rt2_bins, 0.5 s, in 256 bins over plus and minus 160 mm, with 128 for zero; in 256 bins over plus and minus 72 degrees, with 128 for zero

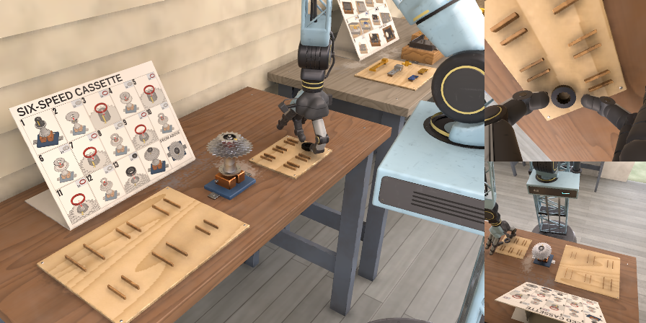R 476 -224 12, 0 0 -100, 78 -63 0, 48, tips 0 -36 158, 30 125 156, 0 35 160, -30 123 158. Camera 19 995 693, 42 -76 -50, -87 -49 0

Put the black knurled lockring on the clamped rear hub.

0 128 128 124 128 128 128 182 128 131 127 128 128 128 128 125 128 128 128 128
